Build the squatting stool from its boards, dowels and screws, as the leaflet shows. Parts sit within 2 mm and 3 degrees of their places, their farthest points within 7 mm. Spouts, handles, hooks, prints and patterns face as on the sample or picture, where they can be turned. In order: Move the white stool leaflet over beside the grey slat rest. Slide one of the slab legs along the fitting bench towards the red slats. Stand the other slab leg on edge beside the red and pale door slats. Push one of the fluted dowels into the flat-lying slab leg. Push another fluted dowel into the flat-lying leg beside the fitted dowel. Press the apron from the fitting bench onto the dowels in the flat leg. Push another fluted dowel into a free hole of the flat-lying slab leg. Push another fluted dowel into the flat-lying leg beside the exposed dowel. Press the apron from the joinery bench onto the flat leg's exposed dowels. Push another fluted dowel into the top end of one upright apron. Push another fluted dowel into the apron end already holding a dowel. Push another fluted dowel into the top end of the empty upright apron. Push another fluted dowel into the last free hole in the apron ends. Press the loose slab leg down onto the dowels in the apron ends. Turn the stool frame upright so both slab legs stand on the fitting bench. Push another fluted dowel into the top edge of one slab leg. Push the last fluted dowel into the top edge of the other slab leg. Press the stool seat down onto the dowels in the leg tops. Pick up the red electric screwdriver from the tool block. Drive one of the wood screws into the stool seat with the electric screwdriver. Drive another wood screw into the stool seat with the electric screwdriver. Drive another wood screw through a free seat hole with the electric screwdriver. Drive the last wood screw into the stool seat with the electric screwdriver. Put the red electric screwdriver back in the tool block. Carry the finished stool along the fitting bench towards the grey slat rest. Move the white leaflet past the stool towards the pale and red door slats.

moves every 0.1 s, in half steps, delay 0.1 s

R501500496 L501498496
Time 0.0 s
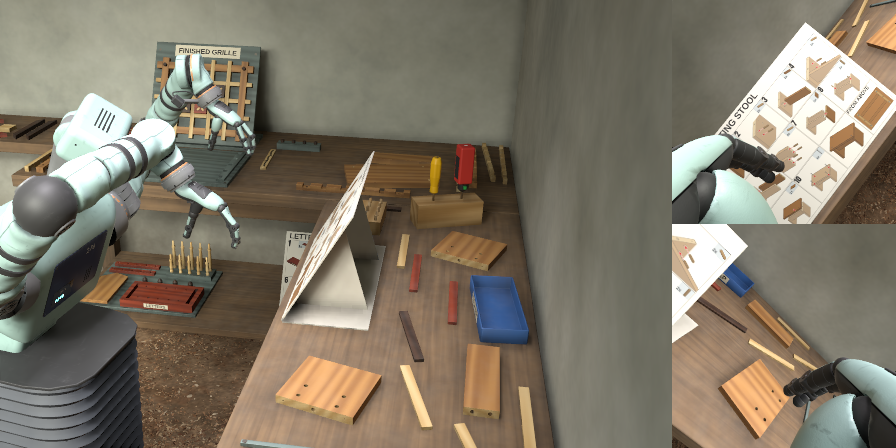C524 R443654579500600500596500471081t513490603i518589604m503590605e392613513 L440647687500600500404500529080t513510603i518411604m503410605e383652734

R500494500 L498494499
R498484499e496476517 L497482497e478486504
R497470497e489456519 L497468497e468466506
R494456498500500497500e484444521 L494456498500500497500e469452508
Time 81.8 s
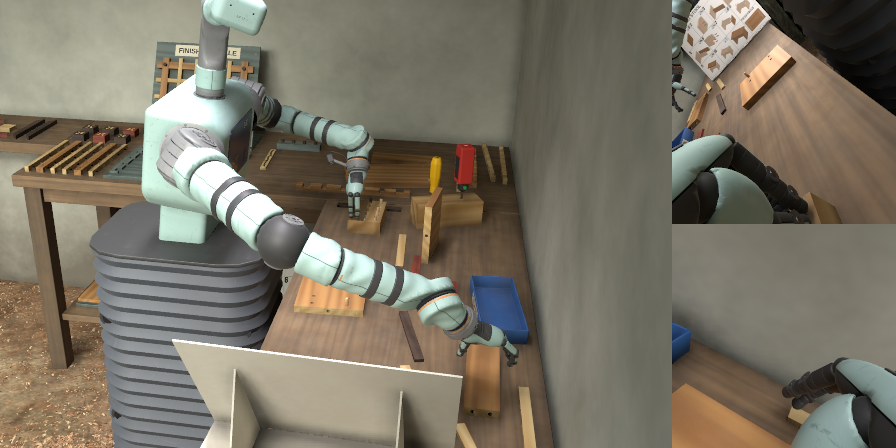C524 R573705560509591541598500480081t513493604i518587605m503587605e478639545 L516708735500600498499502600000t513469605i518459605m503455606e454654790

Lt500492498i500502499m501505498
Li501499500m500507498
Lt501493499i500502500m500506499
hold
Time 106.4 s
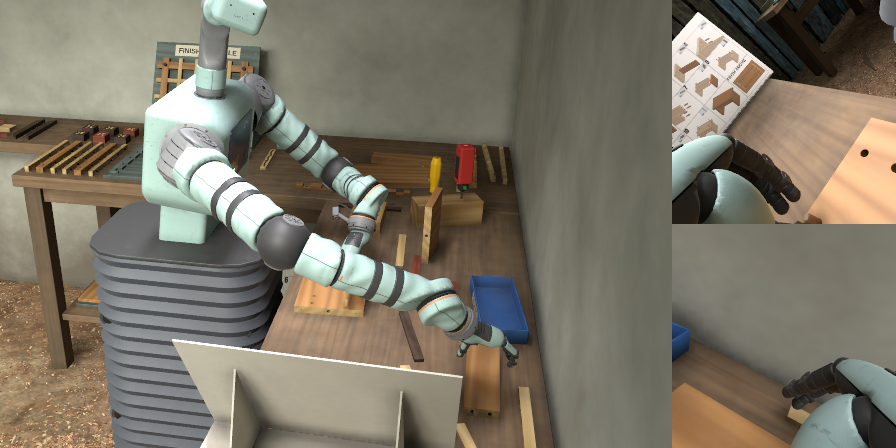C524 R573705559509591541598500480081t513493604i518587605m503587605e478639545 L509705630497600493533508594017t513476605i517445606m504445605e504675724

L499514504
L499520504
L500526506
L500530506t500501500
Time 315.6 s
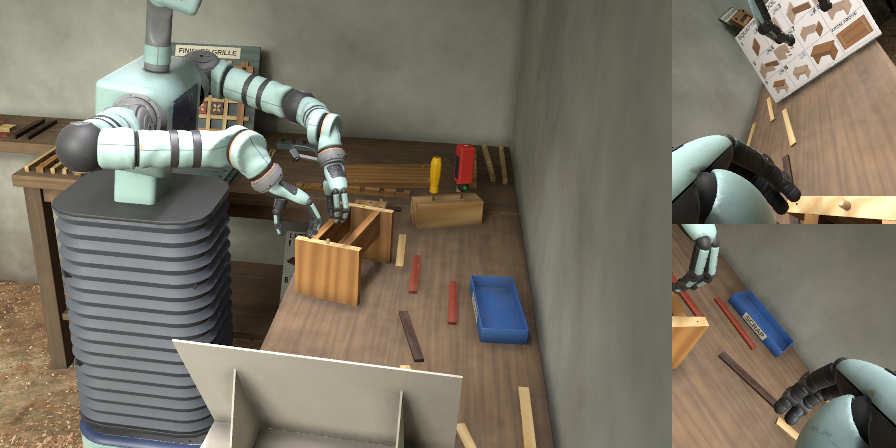C524 R482659599501600501600499500044t513511604i517567606m504568605e386610583 L503671649503600493465508593022t514480606i518446605m503445605e479636744

L531498604502500501500
L530498603504500501500
L530500603
L530502606
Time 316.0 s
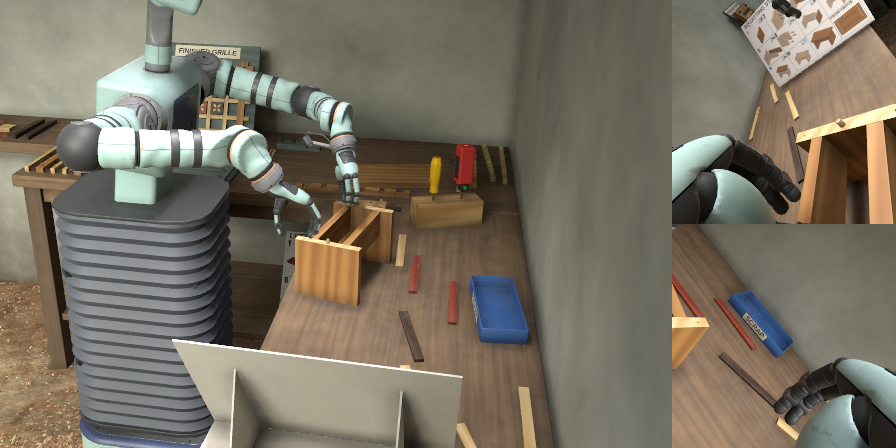C524 R482659599501600501600499500044t513511604i517567606m504568605e386610583 L510671672503600494465506594018t513476605i518446605m503445605e484638765

L530504606502500501500
L530508606
L531512604
L531518601503500503500
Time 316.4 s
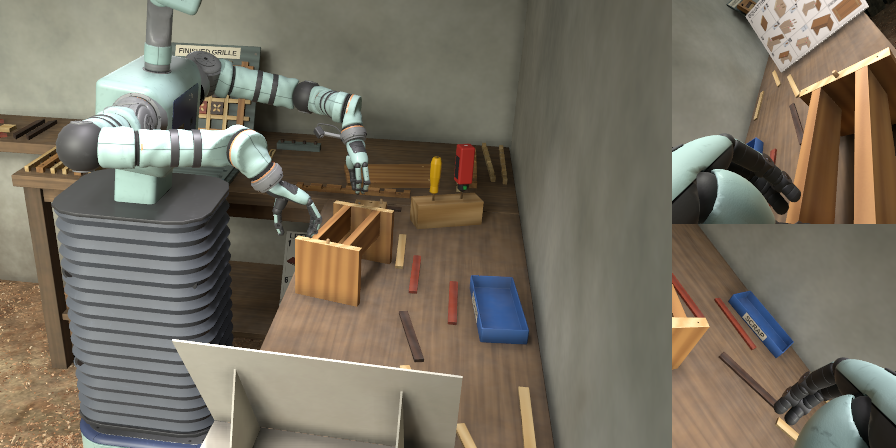C524 R482659599501600501600499500044t513511604i517567606m504568605e386610583 L517673695502600494465506594018t513476605i518446605m503445605e483640785

L530522600
L528526599
L527530597503500500500
L527534597
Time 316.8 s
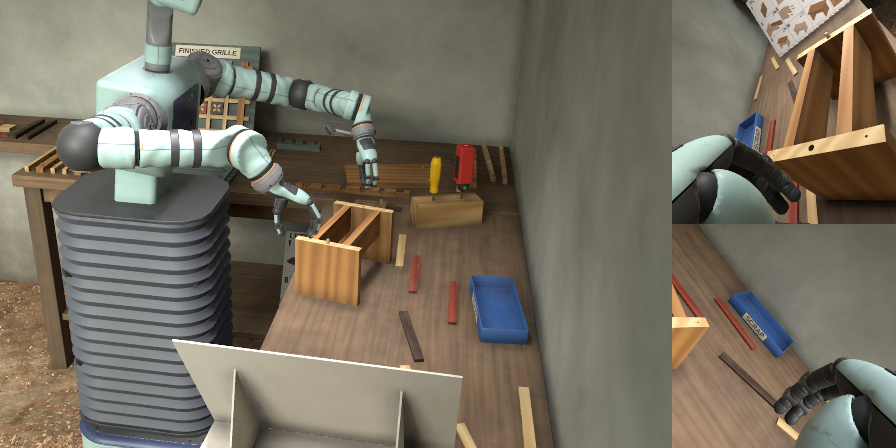C524 R482659599501600501600499500044t513511604i517567606m504568605e386610583 L524679717501600496465504594018t513476605i518446605m503445605e478642801

L528536596
L529538594502500501500
L528538593
L526538595503500500500
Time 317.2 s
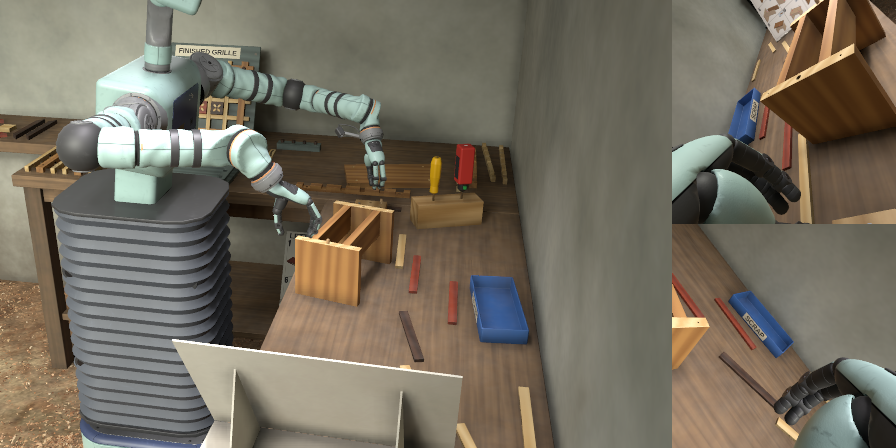C524 R482659599501600501600499500044t513511604i517567606m504568605e386611583 L530687738501600497465503594018t513476605i518446605m503445605e472645811

L526536592
L524532585
L519526570
L513518546
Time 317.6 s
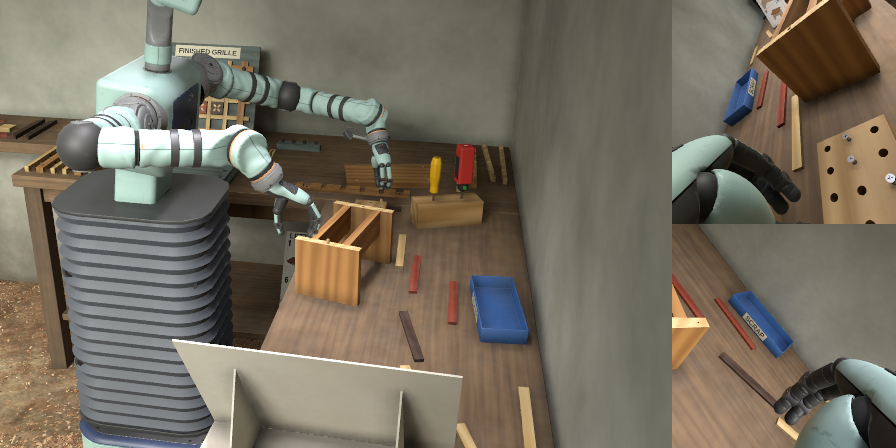C524 R482659599501600500600499500044t513511604i517567606m504568605e386611583 L536696757501600497465503594018t513476605i518446605m503445605e467648817

L506508524
L501502508
hold
hold
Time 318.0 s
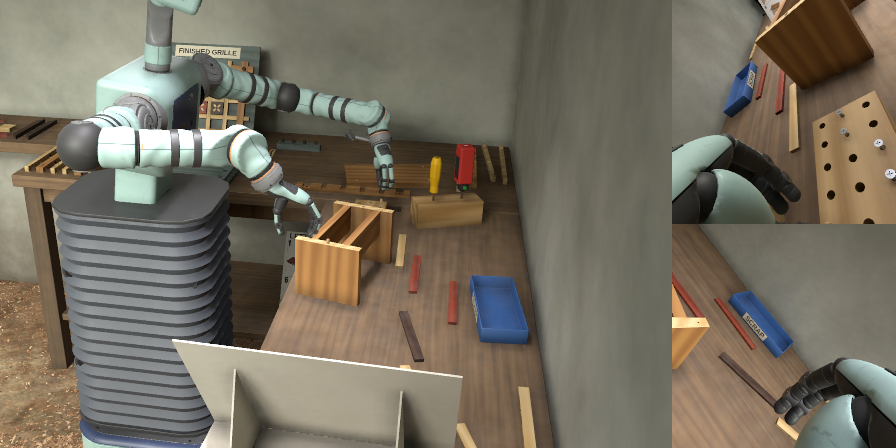C524 R482659599501600500600499500044t513511604i517567606m504568605e386611583 L538698762501600498465502594018t513476605i518446605m503445605e466649818

hold
hold
hold
L498498499
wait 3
L496506502
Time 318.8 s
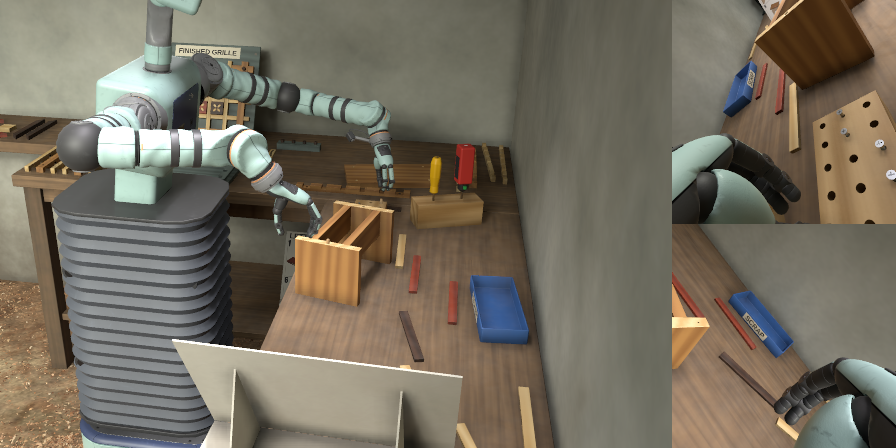C524 R482659599501600500600499500044t513511604i517567606m504568605e386611583 L538698762501600498465502594018t513476605i518446605m503445605e466649817

L493518502502500501500
L495532503
L495540503
L496532502
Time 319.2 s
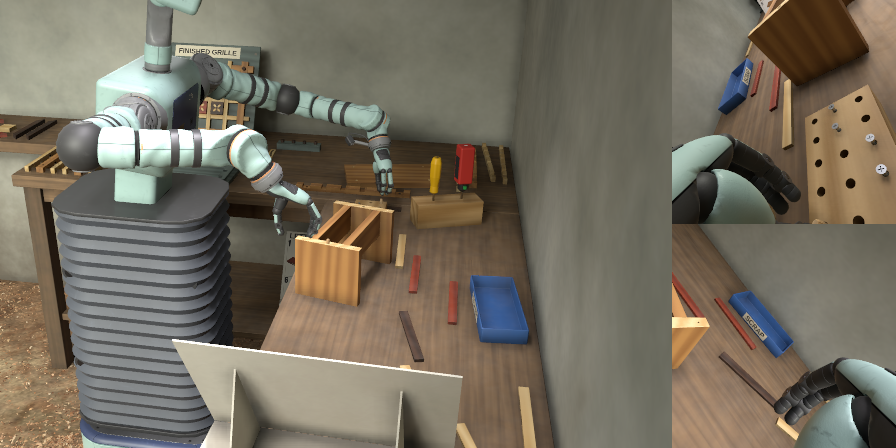C524 R482659599501600500600499500044t513511604i517567606m504568605e386611583 L537703762500600499465501594018t513476605i518446605m503445605e466651817

L496522502
hold
L499500502
Lt499496500i500503500m500503500
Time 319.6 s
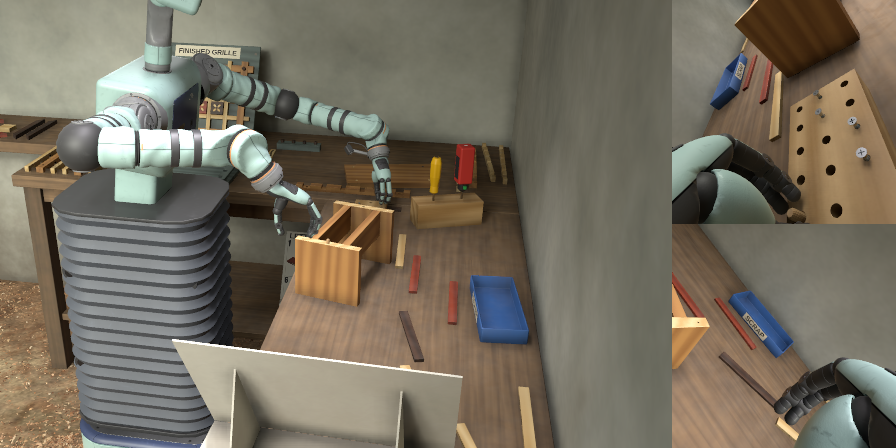C524 R482659599501600500600499500044t513511604i517567606m504568605e386611583 L537708762500600499465501594018t513476605i518446605m503445605e465654816

Lt499494500i500505500m500505500
Lt500494500i500506500m500505500
Lt500494500i500506500m500505500
Lt500494500i500506500m500505500
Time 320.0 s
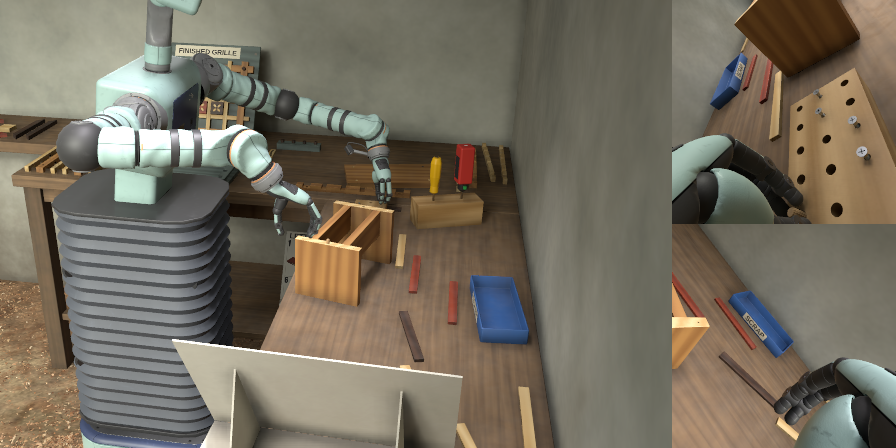C524 R482659599501600500600499500044t513511604i517567606m504568605e386611583 L537708762500600499465501594008t513471605i518451606m503450605e465654815

Lt500494500i500506500m500505500
Lt500495500i500505500m500506500
Lt500495498i500503498m500501499
Lt500492496i499504497m500502498
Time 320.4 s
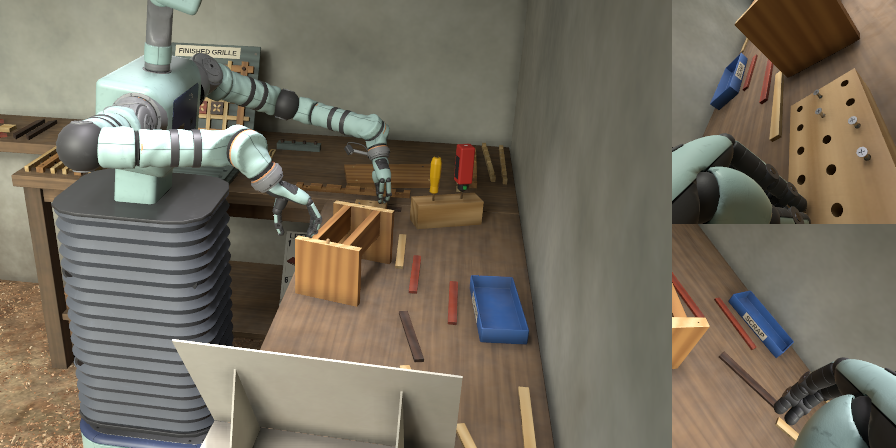C524 R482659599501600500600499500044t513511604i517567606m504568605e386611583 L537708762500600499465501594000t513467606i518456606m503454606e465654815

Li499502498
Lt500490497i500503499m501506498
Lt500492498m501507498
hold
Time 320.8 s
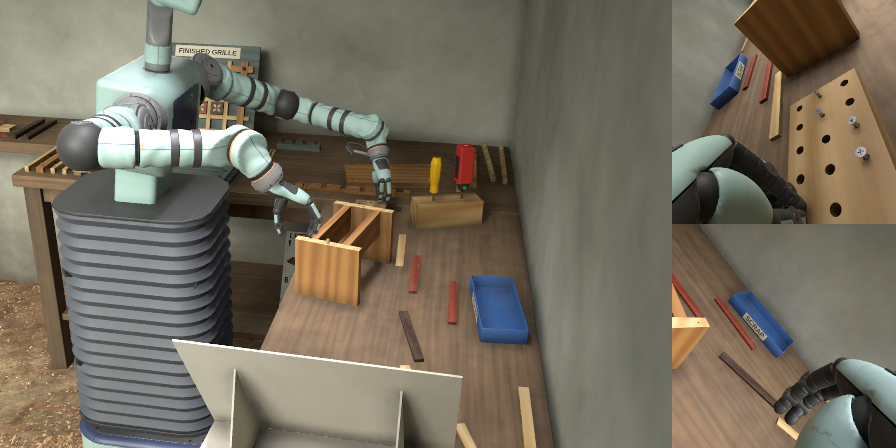C524 R482659599501600500600499500044t513511604i517567606m504568605e386611583 L537708762500600499465501594000t513465604i518458605m503453606e465654815

Li499505498m500505498
Lt500494498i499503499
hold
Lt500498499i500499500m501502498
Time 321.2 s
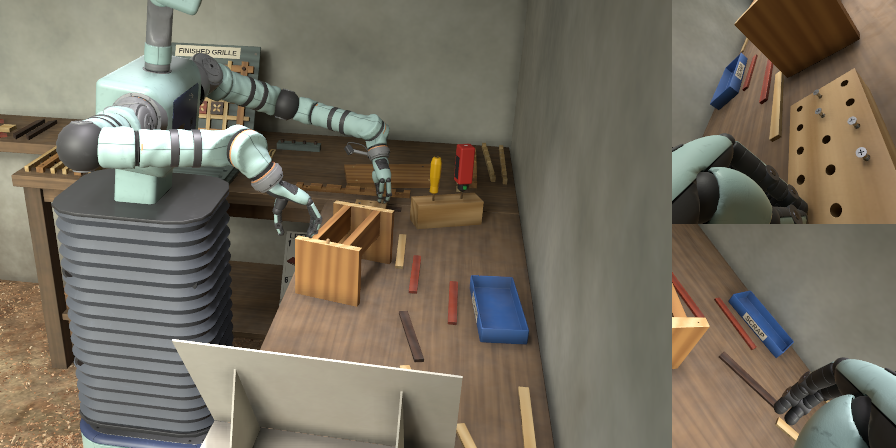C524 R482659599501600500600499500044t513511604i517567606m504568605e386611583 L537708762500600499465501594000t513465605i518459605m503453606e465654815

Lt500505500i500493501m501497499
Lt500509500i500487501m500494499
Lt500509500i501484501m500495499
Lt500506500i500488499m500496500
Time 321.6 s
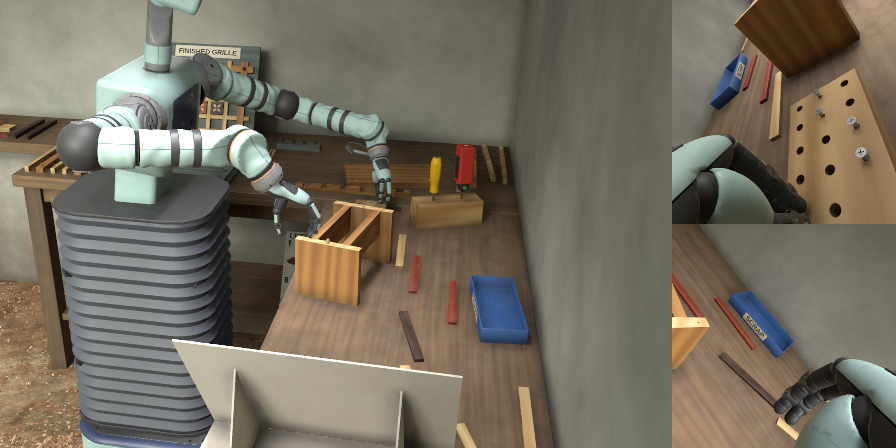C524 R482659599501600500600499500044t513511604i517567606m504568605e386611583 L537708762500600499465501594007t513470605i517453606m503449605e465654815

Li500496499m500498500
hold
Li500502500
Lm500501500
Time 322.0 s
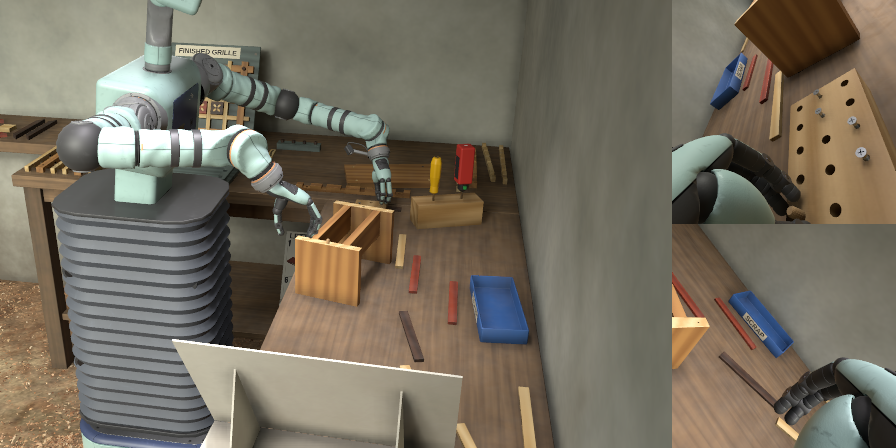C524 R482659599501600500600499500044t513511604i517567606m504568605e386611583 L537708762500600499465501594015t513474605i518446605m503446605e465654815

hold
L499496502
L502496501t500497500i500503500m500503500
Lt500495500i500505500m500505500
Lt500495500i500505500m500505500
Lt500495500i500505500m500505500
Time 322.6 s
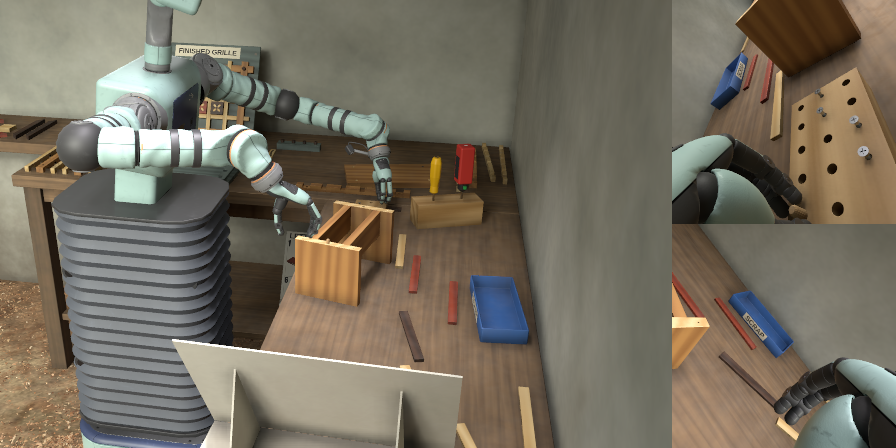C524 R482659599501600500600499500044t513511604i517567606m504568605e386611583 L537708762500600499465501594010t513472605i518449605m503449605e466654815

Lt500495500i500505500m500505500
Lt500495500i500506500m500505500
Lt500498499i500502499m500501499
Lt500494498i500503498m500501499
